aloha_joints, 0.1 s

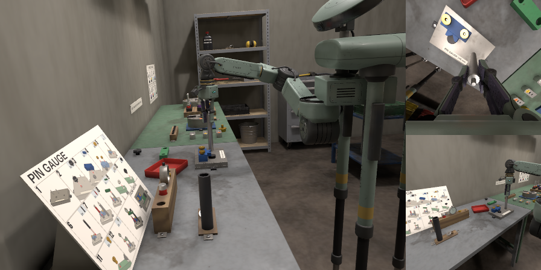R joints 82 113 -73 95 -65 103 -27, 647 -234 178, 0 0 -100, 73 -69 0, 20. Torso joints 609. Base. Camera 448 1100 446, 17 -95 -25, -99 -16 -7
[1.423, 1.970, -1.282, 1.650, -1.137, 1.798, -0.474, 0.17, 0.609, 0.000, 0.000, 0.000]

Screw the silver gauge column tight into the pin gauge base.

[1.423, 1.977, -1.292, 1.647, -1.127, 1.788, 0.053, 0.10, 0.609, 0.000, 0.000, 0.000]
